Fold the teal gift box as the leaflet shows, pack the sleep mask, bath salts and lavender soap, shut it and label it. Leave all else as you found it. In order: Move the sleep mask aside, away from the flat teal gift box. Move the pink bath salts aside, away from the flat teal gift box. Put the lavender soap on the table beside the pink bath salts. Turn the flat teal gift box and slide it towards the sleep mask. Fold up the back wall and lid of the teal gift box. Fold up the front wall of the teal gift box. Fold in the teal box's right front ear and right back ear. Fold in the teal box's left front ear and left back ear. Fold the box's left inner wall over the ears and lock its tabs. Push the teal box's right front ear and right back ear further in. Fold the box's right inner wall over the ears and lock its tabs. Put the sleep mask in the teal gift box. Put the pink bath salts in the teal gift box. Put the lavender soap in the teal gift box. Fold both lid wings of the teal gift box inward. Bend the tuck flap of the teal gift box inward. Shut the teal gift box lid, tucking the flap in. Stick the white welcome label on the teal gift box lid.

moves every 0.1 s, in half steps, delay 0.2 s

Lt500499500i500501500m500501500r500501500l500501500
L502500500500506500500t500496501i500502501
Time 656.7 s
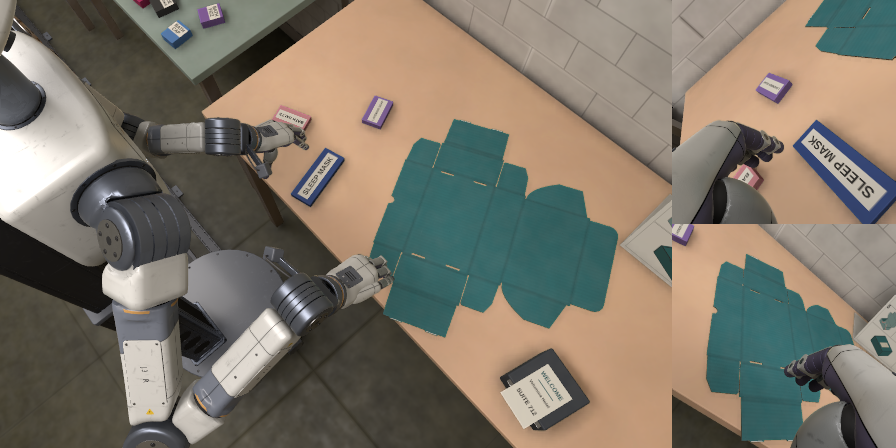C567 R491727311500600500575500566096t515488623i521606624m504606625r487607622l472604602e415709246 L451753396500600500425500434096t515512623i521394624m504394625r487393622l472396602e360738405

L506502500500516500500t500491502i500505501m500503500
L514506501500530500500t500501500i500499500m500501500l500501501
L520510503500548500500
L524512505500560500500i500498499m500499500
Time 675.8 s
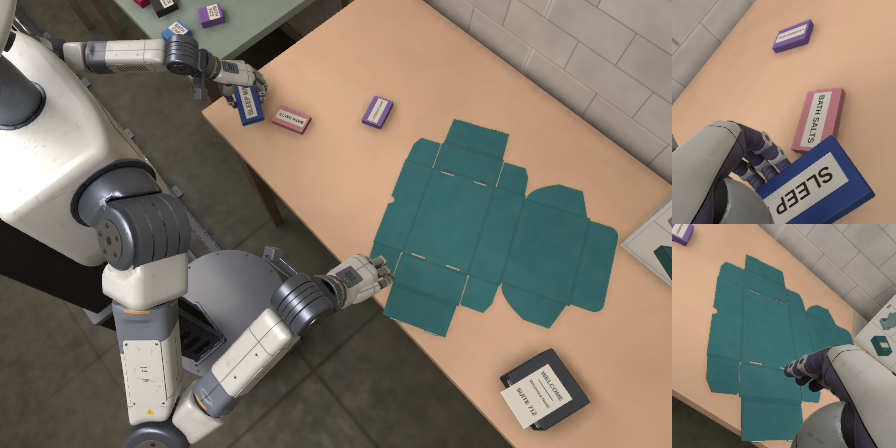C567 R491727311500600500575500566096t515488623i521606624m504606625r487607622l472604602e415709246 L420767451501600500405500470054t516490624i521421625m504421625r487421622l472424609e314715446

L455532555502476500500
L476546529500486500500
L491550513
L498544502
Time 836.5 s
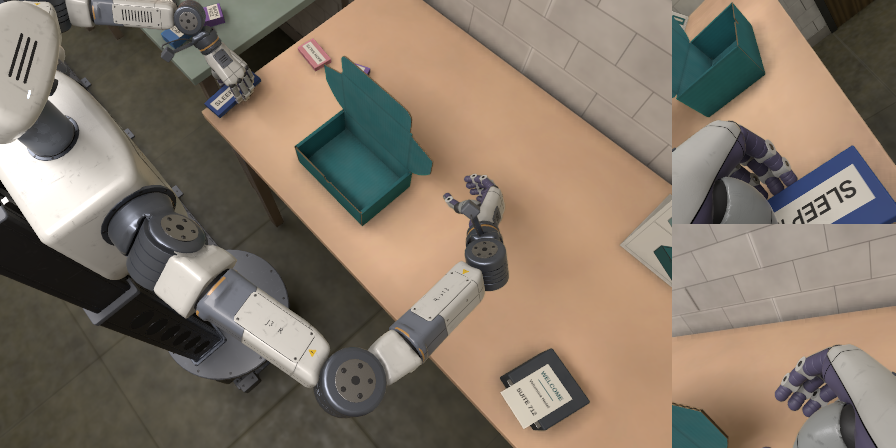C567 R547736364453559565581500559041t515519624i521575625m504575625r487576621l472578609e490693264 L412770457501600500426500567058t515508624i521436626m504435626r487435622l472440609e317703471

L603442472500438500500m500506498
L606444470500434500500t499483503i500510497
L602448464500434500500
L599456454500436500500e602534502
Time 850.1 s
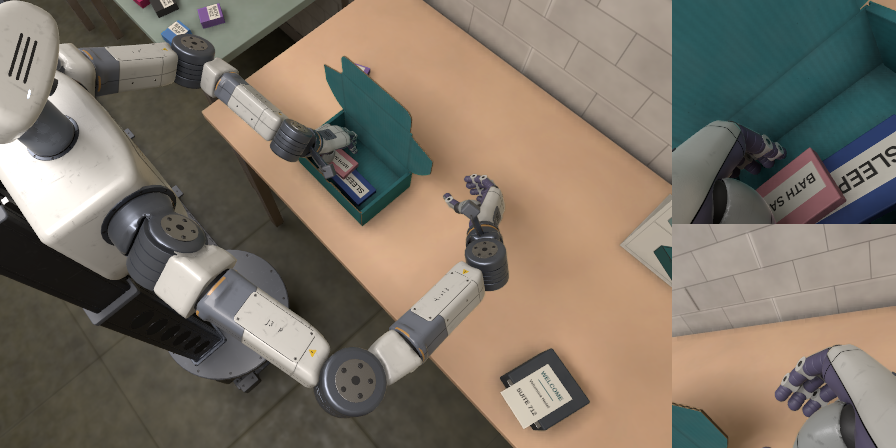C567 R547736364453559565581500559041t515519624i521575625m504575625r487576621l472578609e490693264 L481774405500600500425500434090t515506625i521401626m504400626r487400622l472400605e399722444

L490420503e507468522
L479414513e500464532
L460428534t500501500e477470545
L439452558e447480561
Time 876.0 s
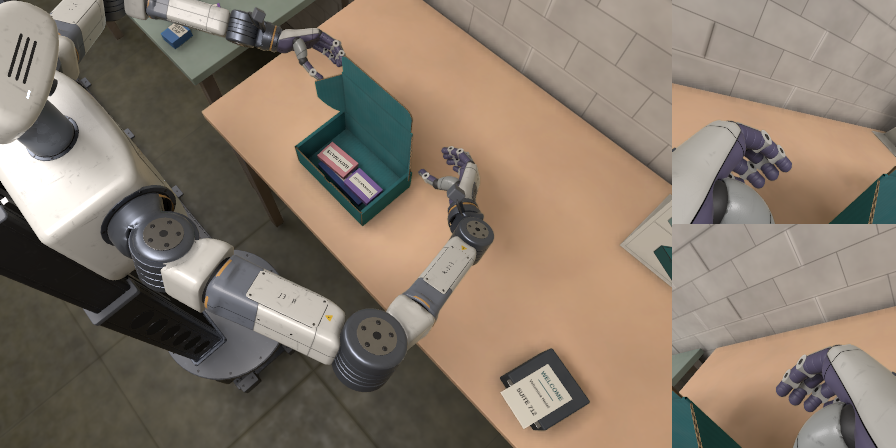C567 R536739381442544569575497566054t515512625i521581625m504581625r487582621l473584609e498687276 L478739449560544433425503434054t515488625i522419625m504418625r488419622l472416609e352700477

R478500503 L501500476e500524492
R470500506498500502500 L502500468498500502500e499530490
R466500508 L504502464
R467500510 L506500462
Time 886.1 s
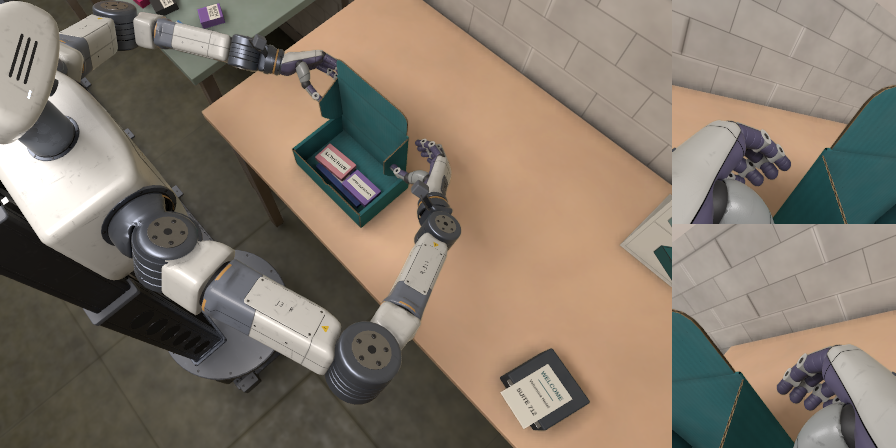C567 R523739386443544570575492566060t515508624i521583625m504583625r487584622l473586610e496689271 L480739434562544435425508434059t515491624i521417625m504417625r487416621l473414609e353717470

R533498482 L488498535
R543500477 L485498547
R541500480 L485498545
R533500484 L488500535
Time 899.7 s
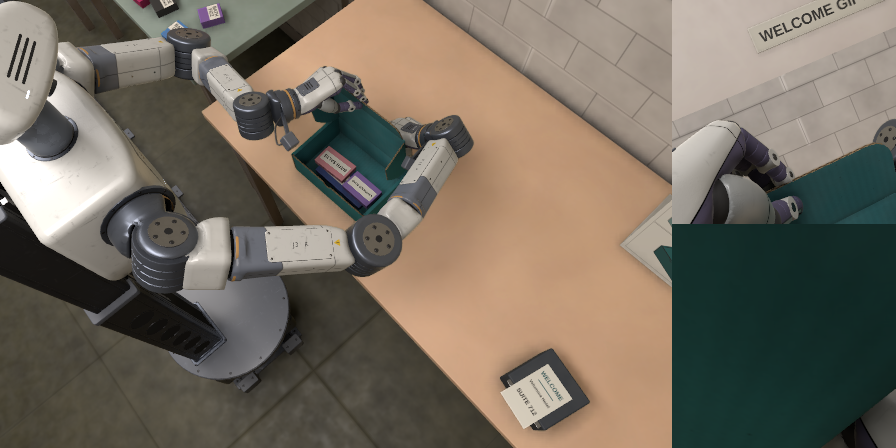C567 R514769406480598501434486574055t515512624i521582625m504582625r487583622l473585610e499709324 L495712404571568518446569452000t517459624i522446626m504448625r488451621l473449609e398720447

L479548485530498466500e480528493
L483550489526498470500e484524493
L488548495523498475500t501470484m501508496
L490546499521500477500
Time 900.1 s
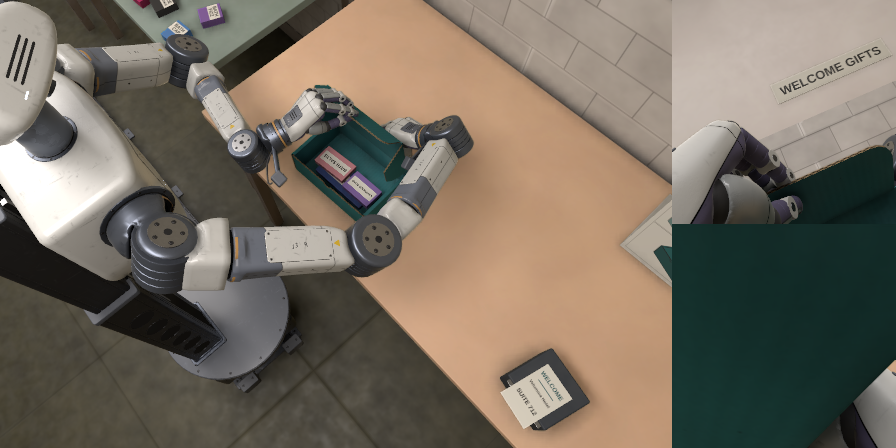C567 R514769406480598501434486574055t515512624i521582625m504582625r487583622l473585610e499709324 L490717398586539532469591473000t516459624i522447626m504448625r487449622l473449609e394726446

L492544500519500477500
L494542502517500477500
L500540502515500479500i498518491m501507497r501507497
L504538506515500481500
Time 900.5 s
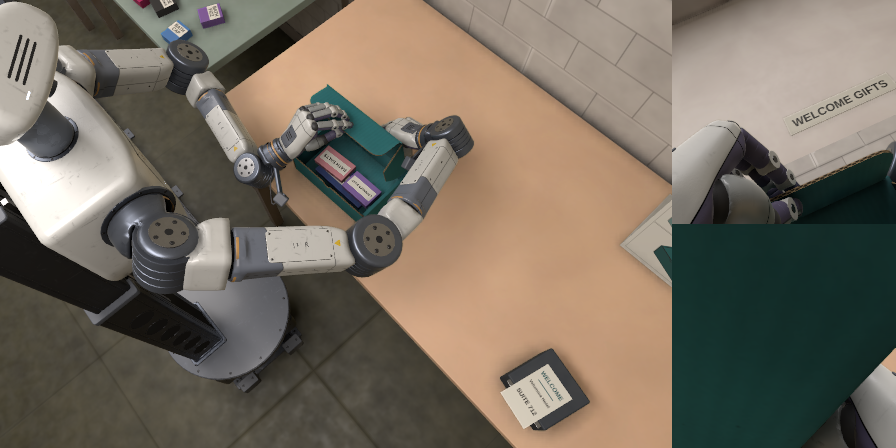C567 R514769406480598501434486574055t515512624i521582625m504582625r487583622l473585610e499709324 L488723397591522536483597485000t515460624i522449626m504448625r487448622l473449609e393728445

L507536510515500481500e509502489
L507532512515500481500t503466483i500516492l500501500
L511528513513500483500
L513526515513500485500
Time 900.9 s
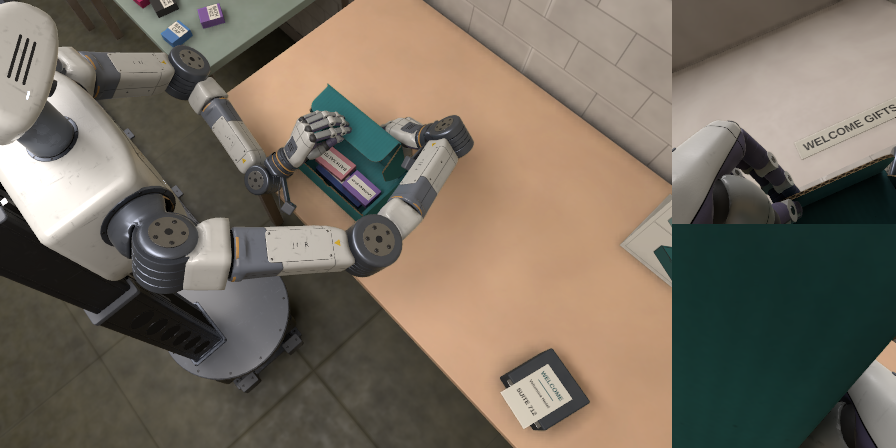C567 R514769406480598501434486574055t515512624i521582625m504582625r487583622l473585610e499709324 L488728397593504537497600498000t514461624i519450625m505448625r487447622l472449609e393730443

L513524515511500485500
L511520513509500487500
L511518511506502492500
Lt504466482r502509495l501503499
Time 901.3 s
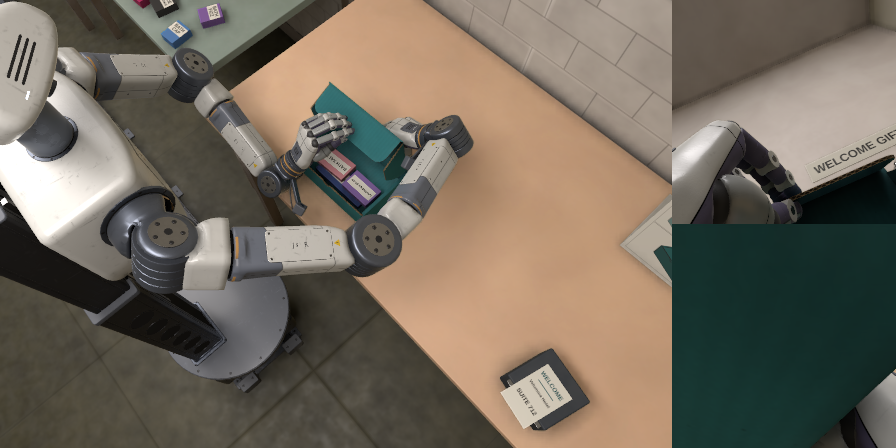C567 R514768406480598501434486574055t515512624i521582625m504582625r487583622l473585610e499709324 L489730398592488537509599509000t514461624i521449625m505447625r487447623l472449610e396730440

L504512508498502500500
hold
hold
Lr501508496
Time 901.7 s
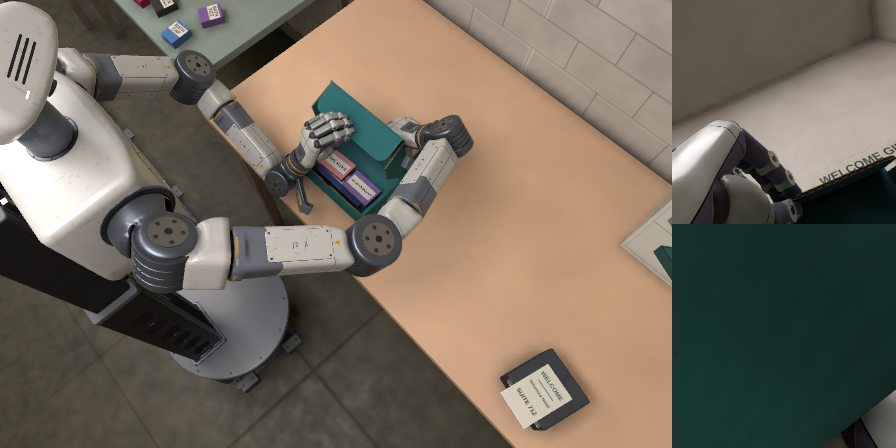C567 R514768406480598501434486574055t515512624i521582625m504582625r487583622l473585610e499709324 L490731399591482537514598513000t514461624i521449625m505447625r487447622l472449610e397730439

hold
R502502502
R504502504
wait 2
Lt505466483i499515493
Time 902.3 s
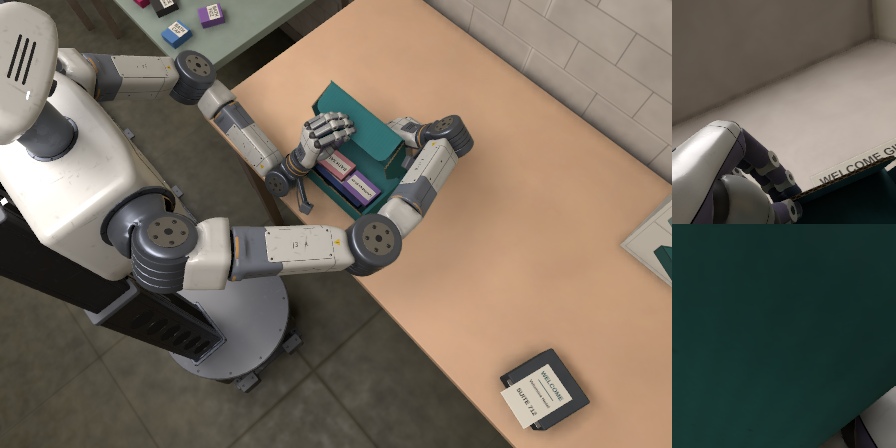C567 R514769406480598501434486574055t515512624i521582625m504582625r487583622l473585610e499709324 L490731399591482537514598513000t514461624i521449625m505447625r487446622l472449610e397730439

hold
hold
L502506504492500506500
L500502502487500513500
L496496500479500521500
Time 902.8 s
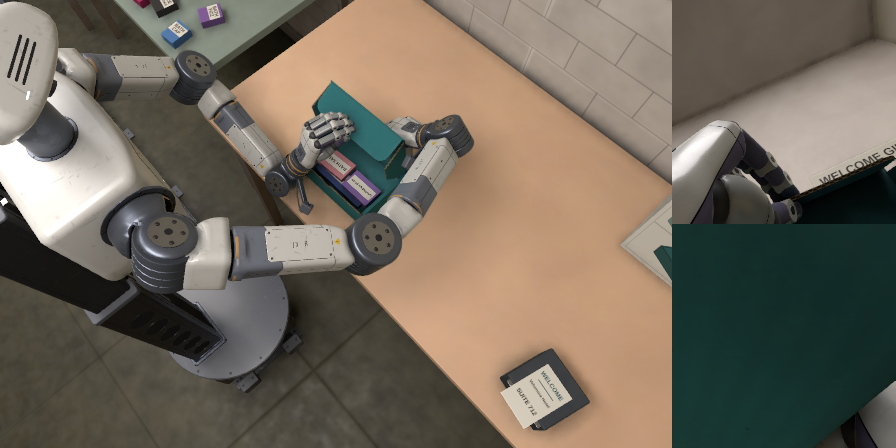C567 R514769406480598501434486574055t515512624i521582625m504582625r487583622l473585610e499709325 L490731399591482537514598513000t514461624i518449625m505447625r487446622l472449610e397730439

L494490496474500528500
L492486496468500534500e481498521
L492484496464500538500
L494484498466500536500
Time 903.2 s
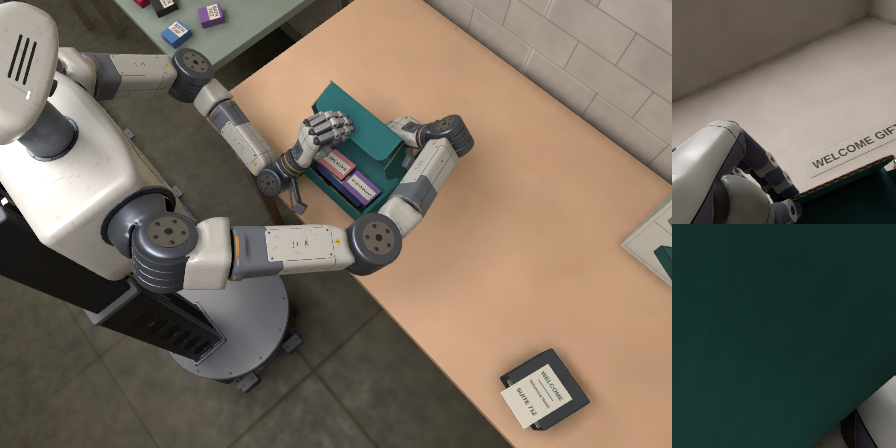C567 R514769406480598501434486574055t515512624i521582625m504582625r487583622l473585610e499709325 L490729399592496538503600504000t514461624i518449625m505447625r487446622l472449610e394730441

L496484500468500534500t506466483l500502499
L500484504470500532500
L502486506472500530500e498496506
L504486508474500528500e504494504
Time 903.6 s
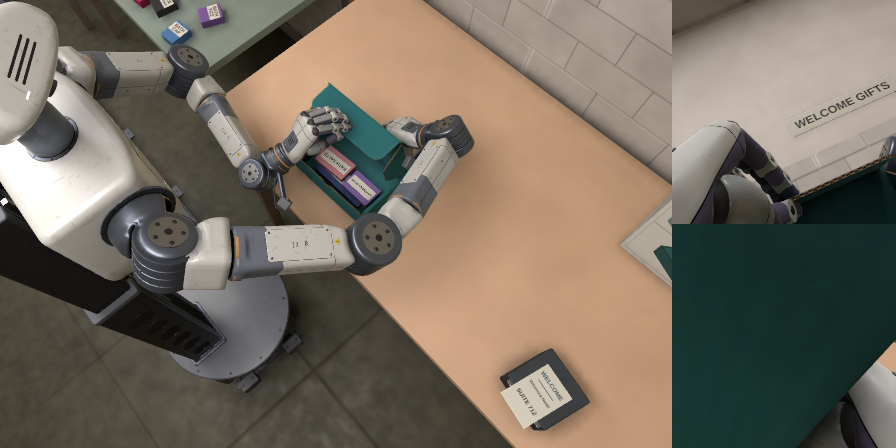C567 R514769406480598501434486574055t515512624i521582625m504582625r487583622l473585610e499709325 L488725397589527536479596481000t514461624i518449625m505447625r487447621l472449609e392730444

L504486508475498525500e506494502
L507486510475498525500e506494500
L507486510475498525500e508494500
L504486508475500525500e510494497
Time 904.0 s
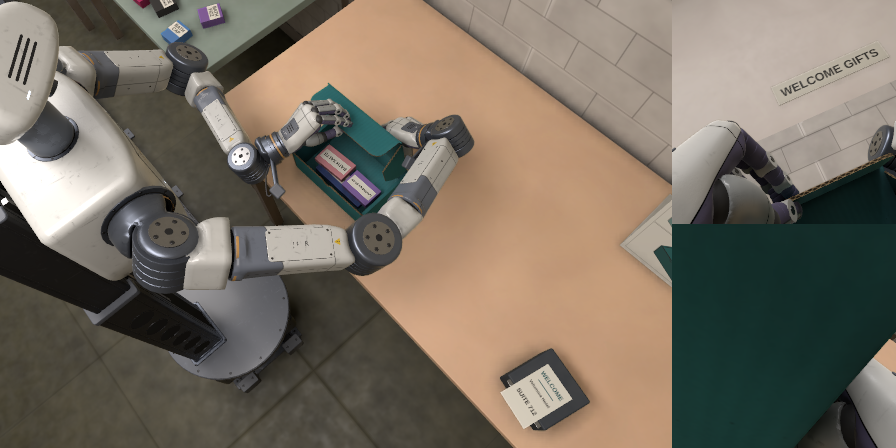C567 R514769406480598501434486574055t515512624i521582625m504582625r487583622l473585610e499709325 L488722397584544531465588469000t514461624i518449625m505447625r487447621l472449609e393729445

L504486508477500523500e510494497
L502490506483498517500e510494497
L502494504487498513500
L500498502
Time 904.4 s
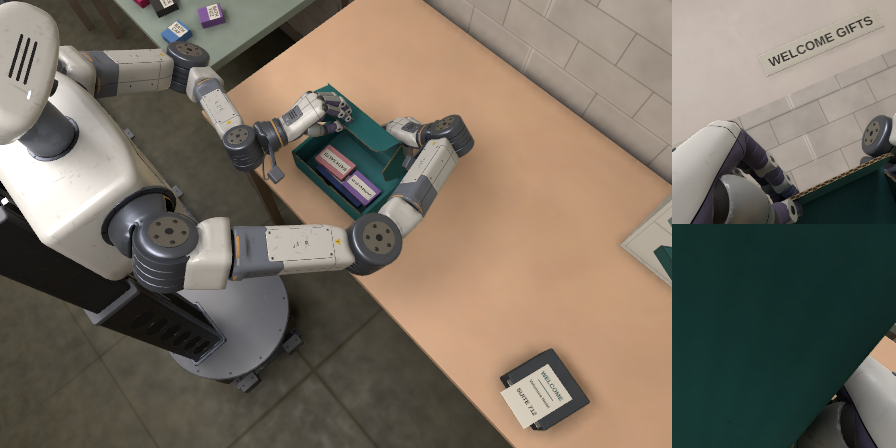C567 R514769406480598501434486574055t515512624i521582625m504582625r487583622l473585610e499709325 L489719398576561523452577457000t514461624i518449625m505448625r487447621l472449609e395727444

R500500500
Lt506465482m499506497r502506497l500501500
hold
hold
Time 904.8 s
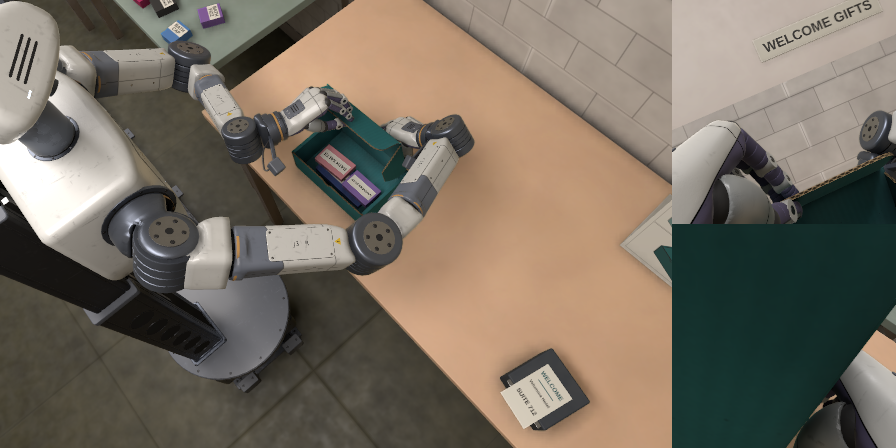C567 R514769406480598501434486574055t515512624i521582625m504582625r487583622l473585610e499709325 L489718398573566520448572453000t514461624i518449625m505448625r487448621l472450609e396726444

hold
hold
R498500500
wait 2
R500500500
hold
Li501516492m501506498r500505497l500502499
Lt503480492i501510496m501503499r500503499l500501500
Lt500498500i499501500m500501500r500501500l500499500
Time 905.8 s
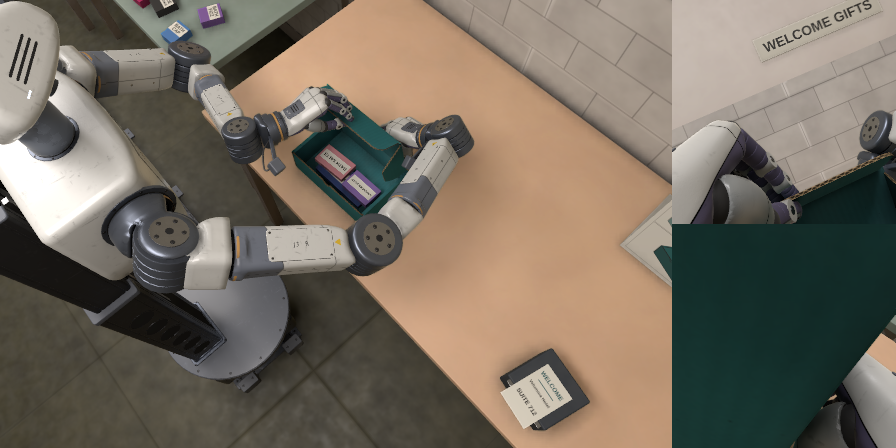C567 R514769406480598501434486574055t515512624i521582625m504582625r487583622l473585610e499709324 L489718398573566520448572453000t514461624i518449625m503447625r488447621l471449609e396726444

Lt499502500i497498500m499498500r500498500l499498500
Lt500503500i499496500m499496500r500496500l499496500
Lt500507499i499488500m500491500r500492500l500490500
L500500502t501520499i499476499m500477500r501483500l500475500
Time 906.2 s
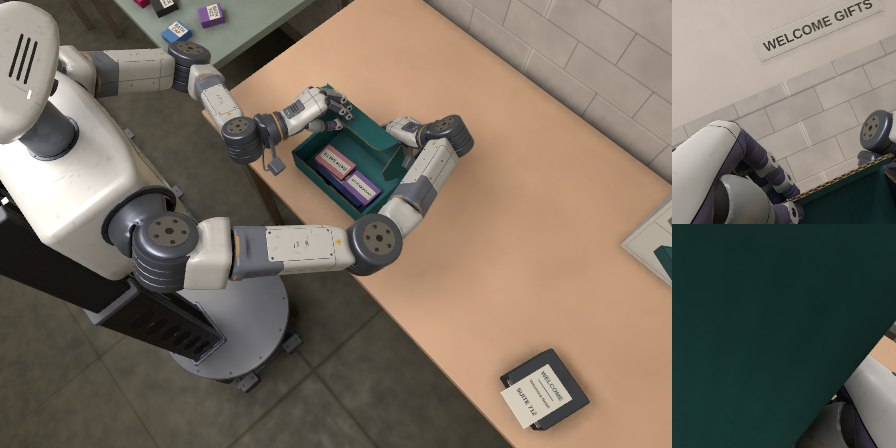C567 R514769406480598501434486574055t515512624i521582625m504582625r487583622l473585610e499709324 L489718398573566520448571453001t514464625i519448625m503447625r487446621l472449609e396727444

Lt501527500i501475500m501476500r501478501l501471501
Lt501520500i502479500m501484500r500483500l501481500
Lt500510500m501489500r500487500l502491499
Li502495500r499492499l501494499
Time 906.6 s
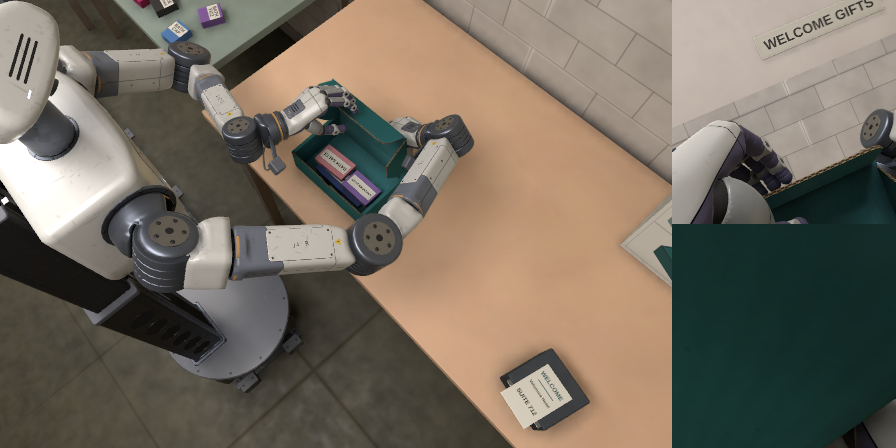C567 R514769406480598501434486574055t515512624i521582625m504582625r487583622l473585610e499709324 L489718399572566520448571453041t515482625i518426625m503426625r488429622l471424610e396727444

hold
hold
Lr500499500
hold
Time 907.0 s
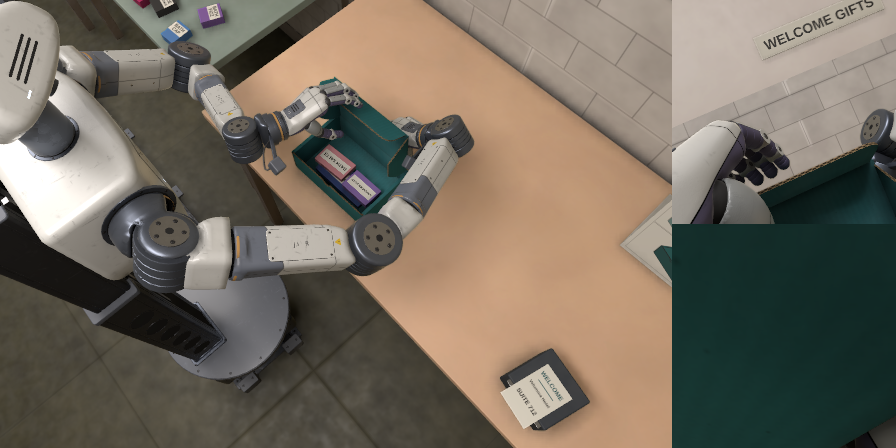C567 R514769406480598501434486574055t515512624i521582625m504582625r487583622l473585610e499709324 L489718399572566520448571453062t515492625i521415625m504415625r487415621l473412609e396727444

hold
L498498498
L494496494
L487490489
L481484481498500502500
L475476475498500504500
L479472477495498512500
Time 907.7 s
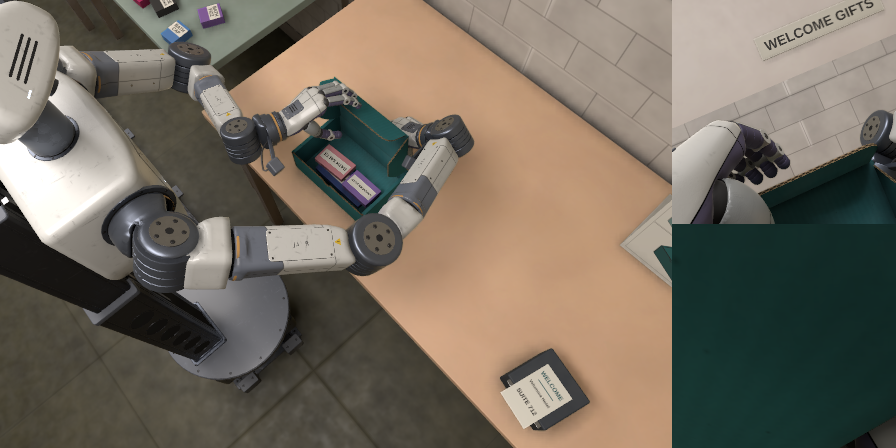C567 R514769406480598501434486574055t515512624i521582625m504582625r487583622l473585610e499709324 L488717398572566520448571452062t515492625i521415625m504415625r487414621l473412609e396727443

L491468488489496525500e535482478
L512468503482494541500e551468473
L531468518475492556500e567436482
L540472526470492564500e574406492
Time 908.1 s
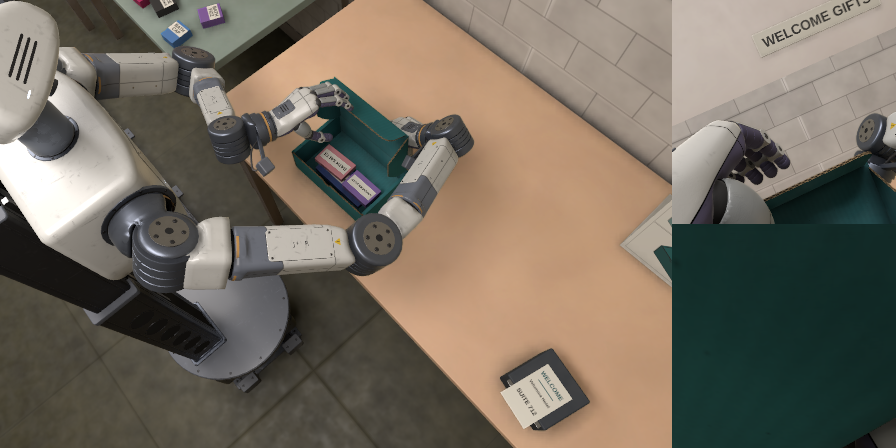C567 R514769406480598501434486574055t515512624i521582625m504582625r487583622l473585610e499709324 L484713394567572518443565449062t515492625i521415625m504415625r487414621l473412609e400726440

L544470527470490566500e570382504
L538474526473492560500e554388505
L533480524479494545500e536408504
L531490524486496529500e517436509
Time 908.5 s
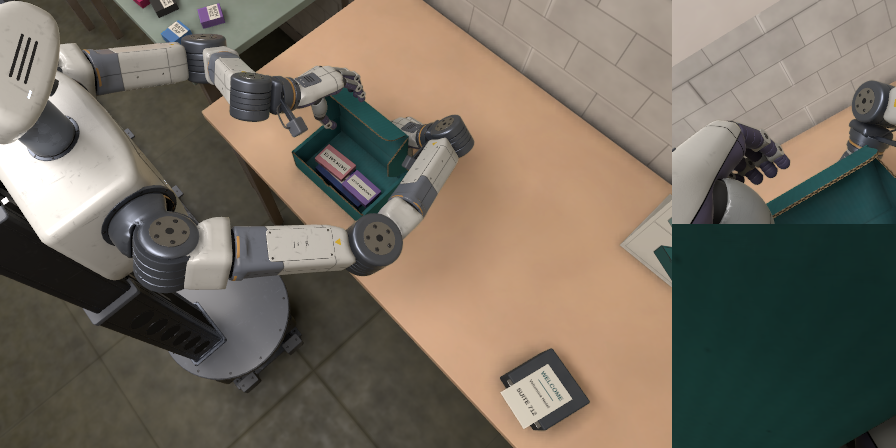C567 R514769406480598501434486574055t515512624i521582625m504582625r487583622l473585610e499709324 L490708397532595505428528437062t515492625i521415625m504415625r487414621l473412609e413710438

L532498526e505452516
L528502526e497466520
L523502523e495474518
L515502515e497482512
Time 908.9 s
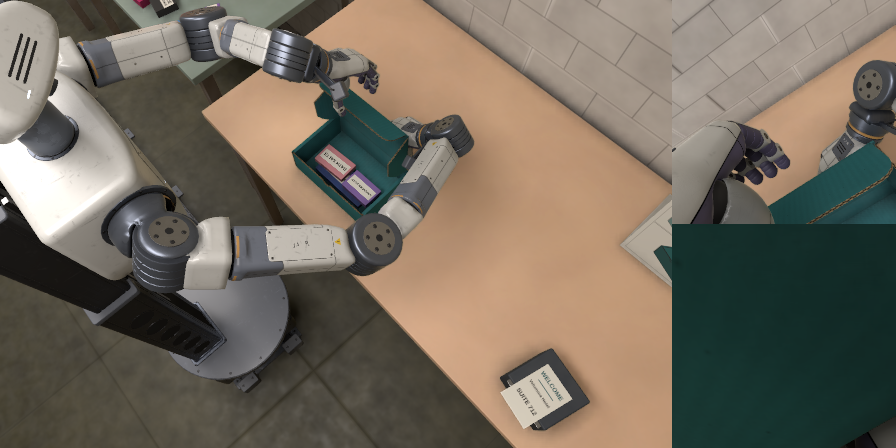C567 R514769406480598501434486574055t515512624i521582625m504582625r487583622l473585610e499709325 L495705402509599495426504433062t515492625i521415625m504415625r487414621l473412609e418695439

hold
hold
hold
R498500500500498500500 L506506506e498496504
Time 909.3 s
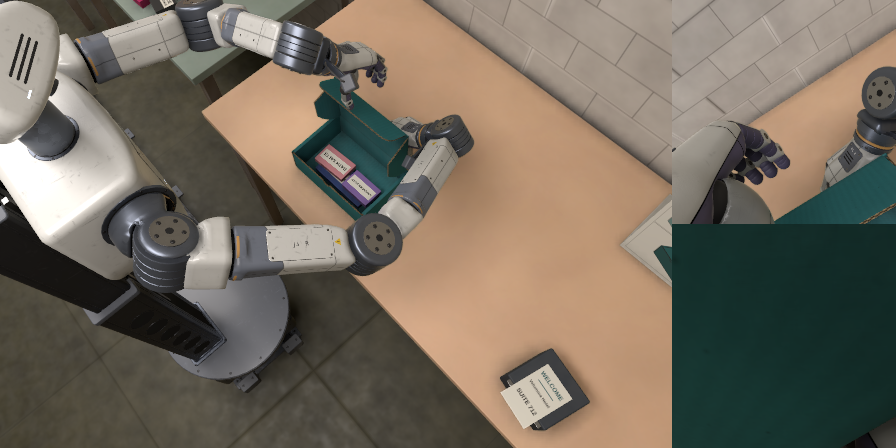C567 R514769406480598501434486574055t515512624i521582625m504582625r487583622l473585610e499709324 L499706405510599495426504433062t515492625i521415625m504415625r487414621l473412609e418691442

R496500498500494500500 L513512511500498500500e498488506
R496500498500494500500 L519522519500496500500e497484510
R496500500500494500500 L521528521500496500500e497482510
L519528519500496500500e495488510
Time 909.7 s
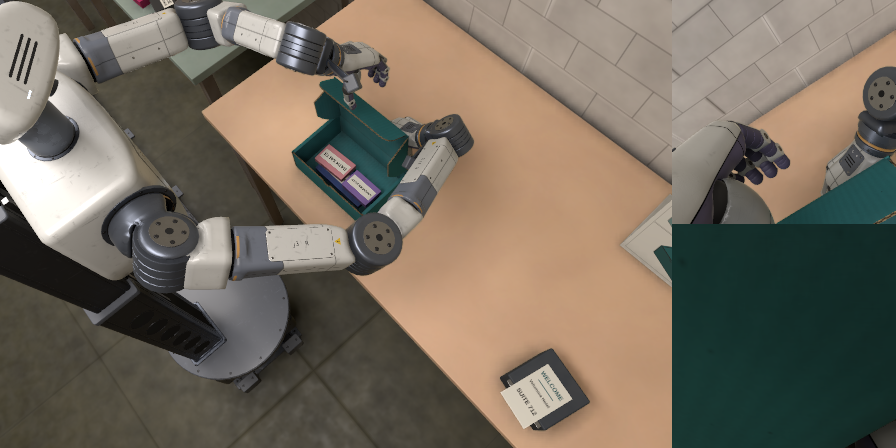C567 R514769406480598500432486572055t515512624i521582625m504582625r487583622l473585610e499709325 L501708407510599495427504432062t515492625i521415625m504415625r487414621l473412609e417689443

L513526511e496488508
L502524502e494496508
L492520492e494496508
L479520479e494496508
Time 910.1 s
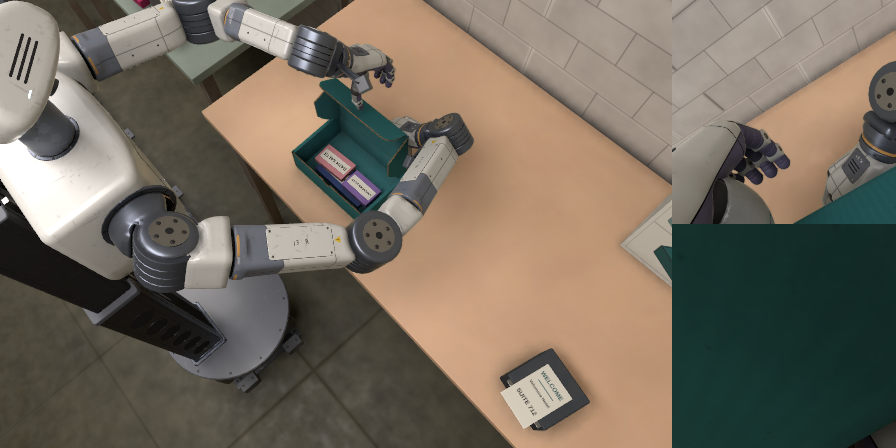C567 R513769406480598500431486571055t515512624i521582625m504582625r487583622l473585610e499709326 L503713410510599496428504430062t515492625i521415625m504415625r487414621l473412609e417687444

L468522472e494498508
L462526464e494512504
L462528462e496520500
Ri500501500 L462532462e498520498
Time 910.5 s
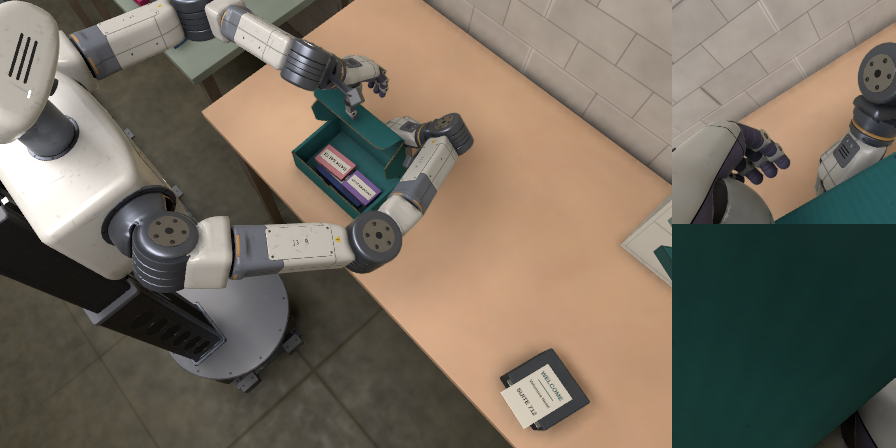C567 R513769406480598500431486571055t515512624i521582625m504582625r487583622l473585610e499709326 L499717406510599496428504430062t515491625i521415625m504415625r487414621l473412609e416686446

L464536464
L464538464
L466542466
L468542470t500502499e498512498
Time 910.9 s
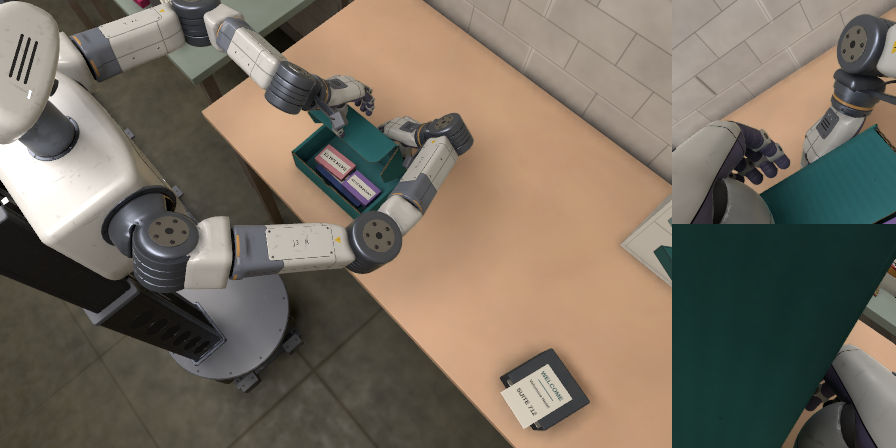C567 R513769406480598500431486571055t515512624i521582625m504582625r487583622l473585610e499709326 L492723398510599496428504430061t515491625i521415625m504415625r487414621l473412609e415690446

L470548472e500500500
L474550473e500500500
Ri500499500 L477552475500500498500
L479550479502500498500m500501501
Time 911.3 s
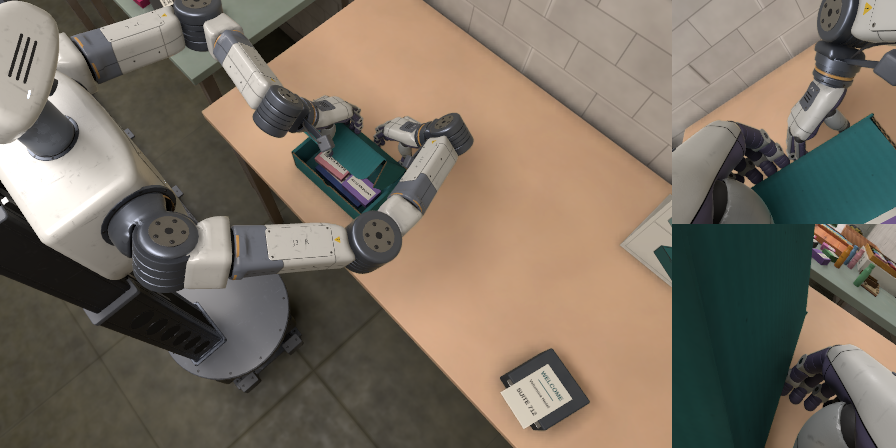C567 R513769406480598500431486571055t515512624i521582625m504582625r487583622l473585610e499709326 L486731392510599496428504431064t515493624i521414625m504414625r487414621l473412609e415693445

L481550483502500498500t501497501
L487540487502500498500
Ri500501500 L492528492t500496500
L498514496t500496500
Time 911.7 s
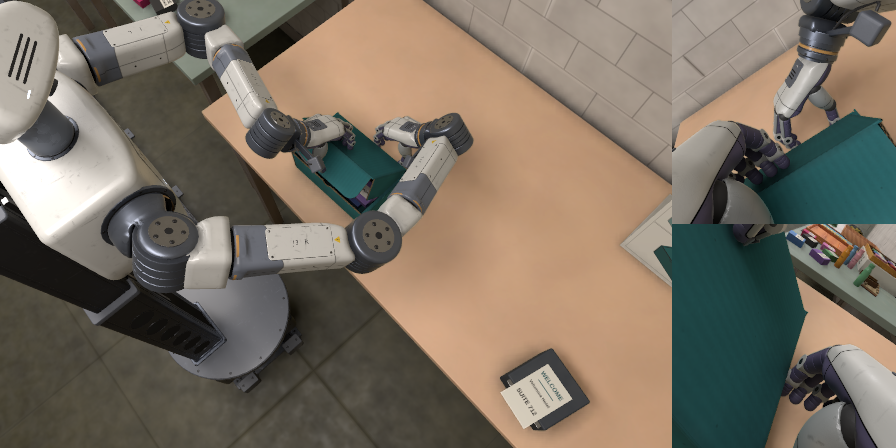C567 R513769406480598500431486571055t515512625i521581625m504582625r487583622l473585610e499709326 L481741389512599497428507431065t515494624i521414625m504414625r487414621l473412609e415697444

L500508500500500500500
hold
hold
Lt500497501m500502500
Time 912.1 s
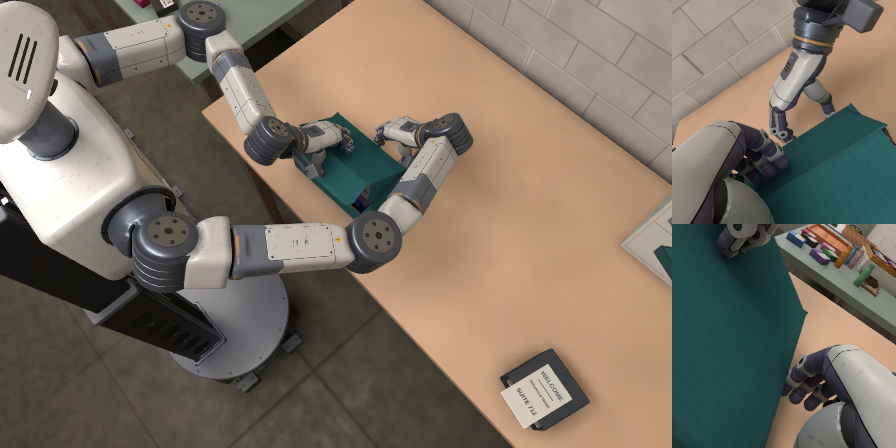C567 R513769406480598500431486571055t515512624i521582625m504582625r487583622l473585610e499709326 L481743388513599498428508431063t515492624i521414625m504414626r487414621l473412609e414699443

hold
L504504502502500500500
L506506506504500498500
L508508508504500496500i500503500r500506500l500506500
L511510511504498494500t500493499i500505500
L511512513504498494500i500504500
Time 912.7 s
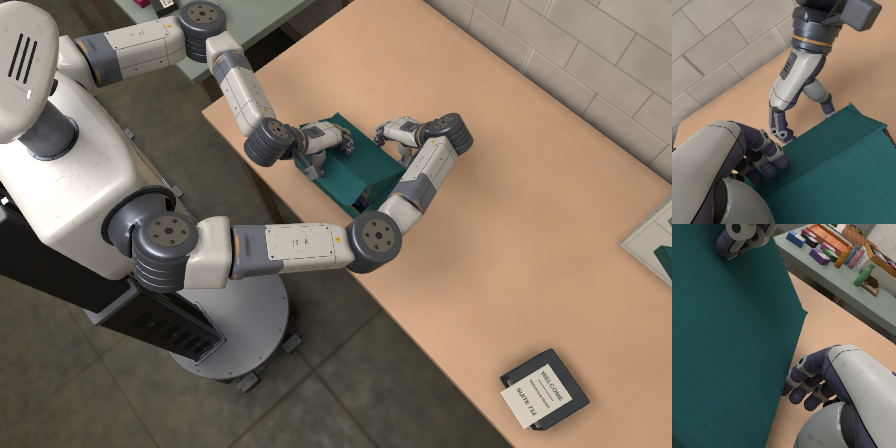C567 R513769406480598500431486571055t515512624i521582625m504582625r487583622l473585610e499709326 L481743388513599499428509431063t515492625i521414625m504415625r487414621l473412609e414699443

L513514515504500496500m500502500r500501500l499502500
Ri501500500 L515516517504500498500t501491500i500502500m500503500l500502500
L517516517m500503500l500503500e494512502
L517518517498498502500e492516502
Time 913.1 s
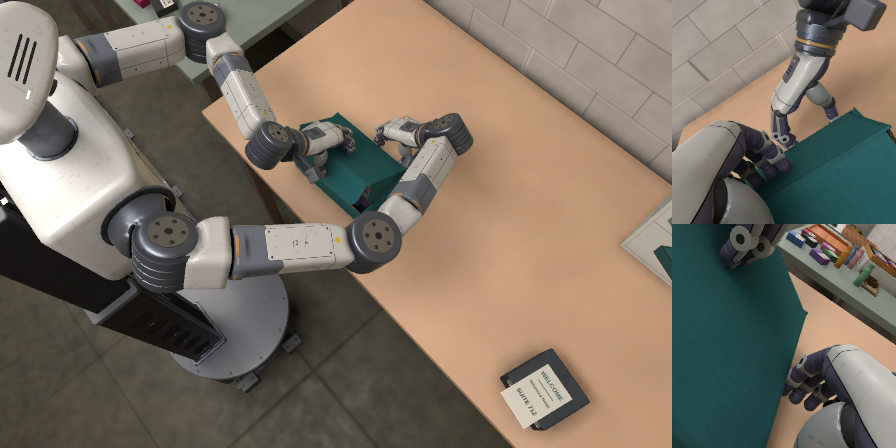C567 R513768406480598500431486571055t515512625i521582625m504582625r487583622l473585610e499709326 L482745389517599502429514431060t515492624i521419625m504416625r487419621l473418609e414700443

L517518517t500493500i500499500
L515518515t500495500i500498500
L511516511m500501500
L506514508502500498500t500496500e492518500
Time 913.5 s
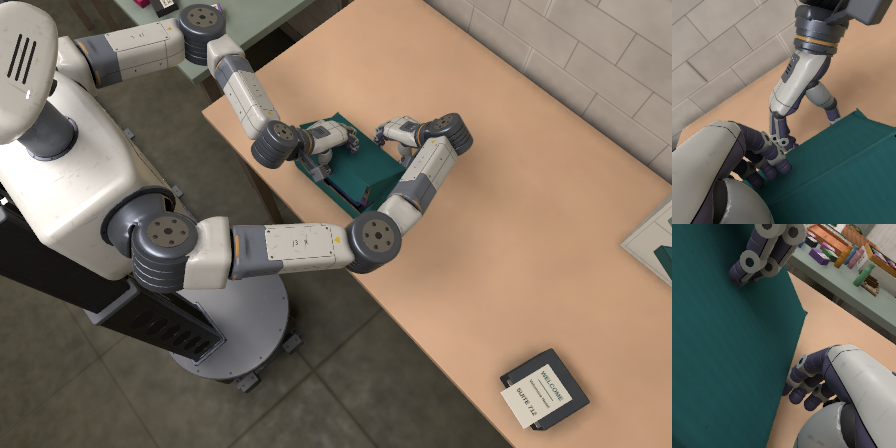C567 R513768406480598500431486571055t515512625i521582625m504582625r487583622l473585610e499709326 L485747391517599502429514431058t515492624i521421625m504417625r487420621l473421609e413701443

L502512504e492520498
L500510504504500496500t501496500
hold
Lt500496500
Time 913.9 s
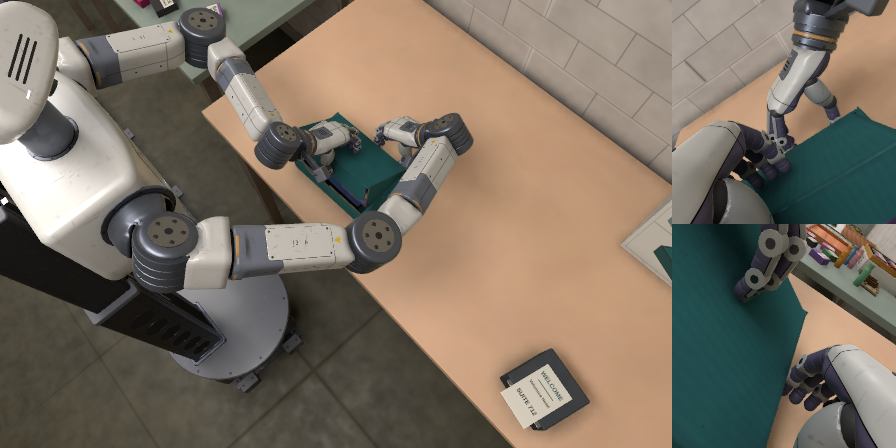C567 R513769406480598500431486571055t515512624i521582625m504582625r487583622l473585610e499709326 L485749392518598503429515431060t515494624i521419625m504417625r487420621l473421609e412704443

hold
Li500499500
hold
Ri500500501
L502504504502498498500
L502506502504498496500
L500510500506500494500
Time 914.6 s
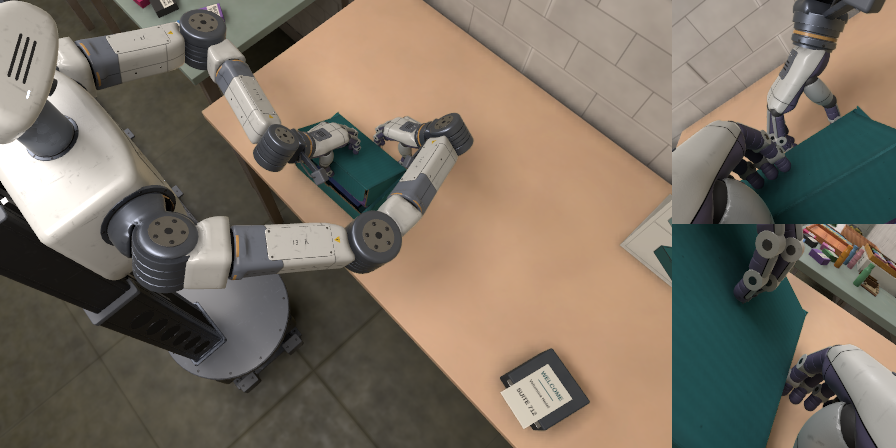C567 R513769406480598500431486571055t515512624i521582626m504582625r487583622l473585610e499708326 L485750392519598504429516432061t516494624i521419625m504417625r487420621l473421609e412705443

L498512498510500491500t500496500e496522492
Ri501500499 L496516496511500489500e493530488
L494516494513500487500e493534484
L494516492513500485500m500501500e491536484
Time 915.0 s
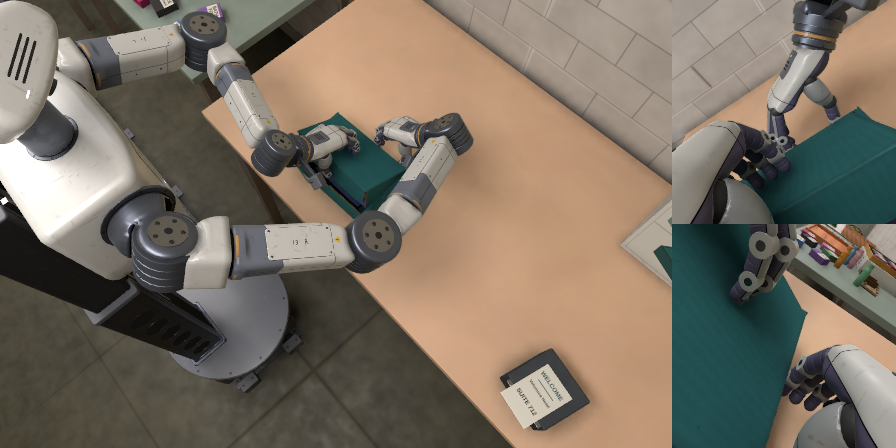C567 R513768406480598500431486571055t515512624i521582626m504582625r487583622l473585610e499709326 L485751392523597507430522432061t515494624i521419625m504417625r487420621l473421609e412706442

L489516491513500485500e489540483
L489512489513498487500e495526484
L489510491509498489500m500501500e503508488
L494504494502500498500e506496496
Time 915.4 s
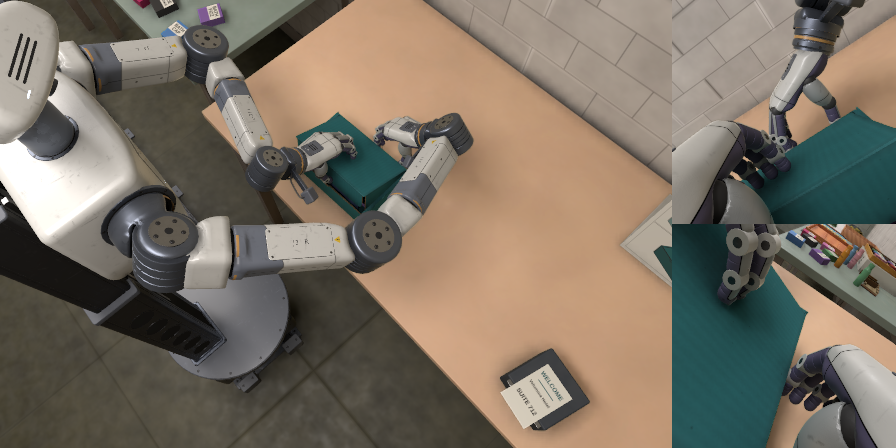C567 R513769406480598500431486571055t515512624i521582625m504582625r487583622l473585610e499709326 L483754390531594515432533435062t515494624i521418625m504416625r487419621l473421609e410713439

L496500496492500508500
L498494498485500517500
Ri499500500 L498494498479500521500r500500501
Ri499500500 L500498500477500523500
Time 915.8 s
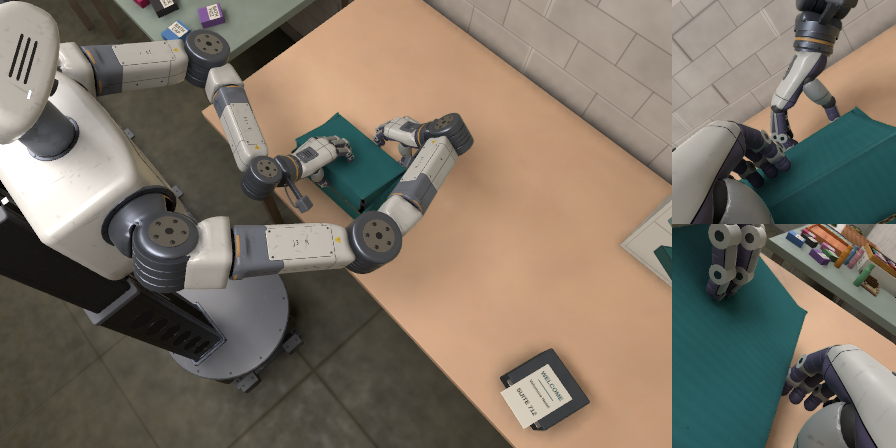C567 R513769406480598500431486571055t515512624i522582625m504582625r487583622l473585610e499709326 L482755389533593517433536435062t515493624i521418625m504415626r487419621l473421609e411714438

L500504500475500525500t500501500i500497500m500501499r500496500l500492500
L502506500475500525500r500495499l500493500e494500506
L502508502477500523500m500501500r500496499
L502510502479500521500m500502500r500499500l500498500
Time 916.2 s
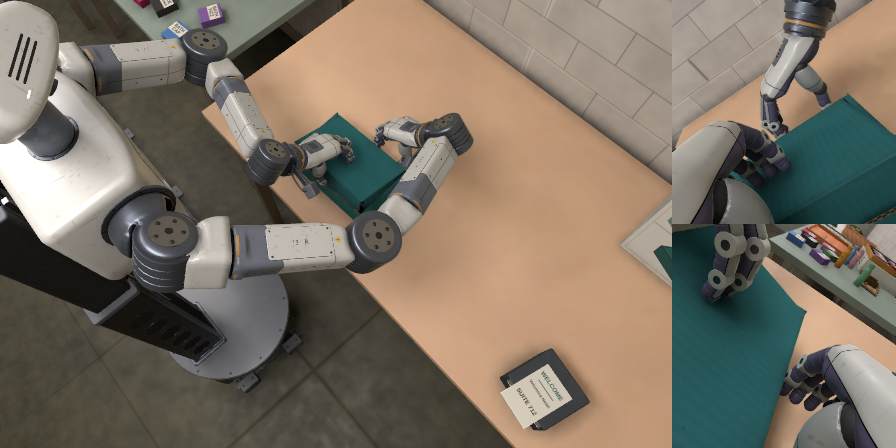C567 R513769406480598500431486571055t515512624i521582625m504582625r487583622l473585610e499709326 L481754388518598504429516431060t516491624i521417625m504414625r487417622l473419610e410714439

L500512502481500519500
L502514502485500517500m500503500
L500514500487500513500
L500514500490500509500m500503501
